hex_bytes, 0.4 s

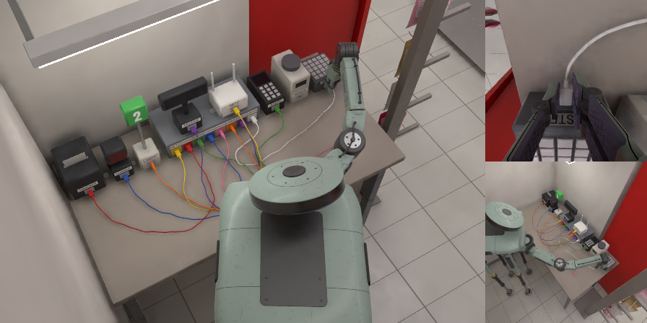R 343 1727 1465, -9 98 17, -87 1 -50, 16. Base. Camera 1771, -1 84 54, 100 1 0

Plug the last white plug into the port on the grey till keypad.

7FC7F780A7ED80980AC8E800800800
